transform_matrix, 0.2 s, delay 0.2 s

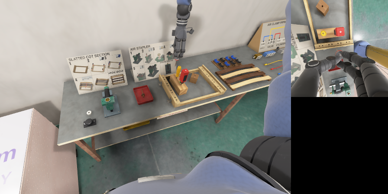R 804 -449 348, -19 7 -98, -97 15 20, 0, tips 0 -9 175, 15 15 178, -15 1 174. Base. Head -17 51. Camera 131 -31 850, 60 -18 -78, -29 -96 0
matrix: -0.159 -0.969 -0.190 0.804 -0.987 0.149 0.066 -0.449 -0.036 0.198 -0.980 0.348; gripper: 0.000; thumb: 0.000 -0.009 0.175; index: 0.015 0.015 0.178; middle: -0.015 0.001 0.174
base: 0.000 0.000 0.000
head: -0.291 0.888

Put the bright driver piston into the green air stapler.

matrix: -0.294 -0.937 -0.189 0.789 -0.955 0.279 0.100 -0.345 -0.041 0.210 -0.977 0.347; thumb: 0.000 0.011 0.165; index: 0.015 -0.009 0.167; middle: -0.015 -0.009 0.168
